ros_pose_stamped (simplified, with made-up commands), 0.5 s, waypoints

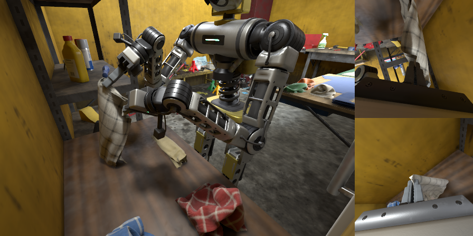R 500 -38 1126, 82 3 -57, -25 -88 -40, 4. L 464 21 1051, 37 -84 -39, 85 14 50, 3. Base. Camera 580 517 1269, -46 -76 -46, -85 52 -2
right_pose: {position: {x: 0.4997, y: -0.0381, z: 1.1261}, orientation: {x: -0.861, y: 0.209, z: -0.446, w: 0.125}}
right_gripper: {position: 0.0036}
left_pose: {position: {x: 0.4637, y: 0.0211, z: 1.0515}, orientation: {x: 0.636, y: 0.538, z: -0.158, w: 0.530}}
left_gripper: {position: 0.0033}
base: {forward: 0.0000, left: 0.0000, turn_left: 0.000}

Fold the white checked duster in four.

right_pose: {position: {x: 0.5061, y: -0.0631, z: 1.1323}, orientation: {x: -0.836, y: 0.285, z: -0.439, w: 0.163}}
right_gripper: {position: 0.0000}
left_pose: {position: {x: 0.4722, y: 0.0178, z: 1.0694}, orientation: {x: 0.670, y: 0.499, z: -0.034, w: 0.548}}
left_gripper: {position: 0.0000}
base: {forward: -0.0002, left: 0.0000, turn_left: 0.000}
